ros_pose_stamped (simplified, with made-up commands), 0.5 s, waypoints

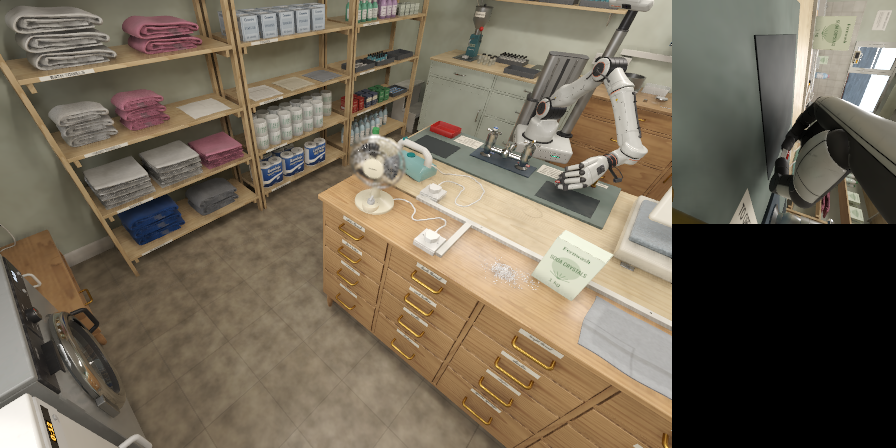R 668 36 890, -16 -80 -58, 98 -20 1, 5, tips 25 47 154, 26 82 157, 9 64 89, -15 61 79, -31 60 72. Base. Camera 2167 -401 1662, -69 -30 -66, -42 91 2
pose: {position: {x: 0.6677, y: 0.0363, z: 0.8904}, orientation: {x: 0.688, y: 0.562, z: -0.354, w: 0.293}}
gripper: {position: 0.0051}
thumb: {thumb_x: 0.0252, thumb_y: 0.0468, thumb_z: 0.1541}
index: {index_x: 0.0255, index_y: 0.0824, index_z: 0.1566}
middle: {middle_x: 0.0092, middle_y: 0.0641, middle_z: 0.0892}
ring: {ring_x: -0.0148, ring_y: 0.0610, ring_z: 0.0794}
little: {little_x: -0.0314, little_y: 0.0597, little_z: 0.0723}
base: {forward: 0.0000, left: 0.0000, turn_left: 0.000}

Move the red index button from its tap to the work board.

pose: {position: {x: 0.6678, y: 0.0345, z: 0.8901}, orientation: {x: 0.688, y: 0.562, z: -0.354, w: 0.293}}
gripper: {position: 0.0000}
thumb: {thumb_x: 0.0260, thumb_y: 0.0522, thumb_z: 0.1521}
index: {index_x: 0.0267, index_y: 0.0768, index_z: 0.1540}
middle: {middle_x: 0.0092, middle_y: 0.0635, middle_z: 0.0890}
ring: {ring_x: -0.0151, ring_y: 0.0615, ring_z: 0.0789}
little: {little_x: -0.0303, little_y: 0.0589, little_z: 0.0720}
base: {forward: 0.0000, left: 0.0001, turn_left: 0.000}
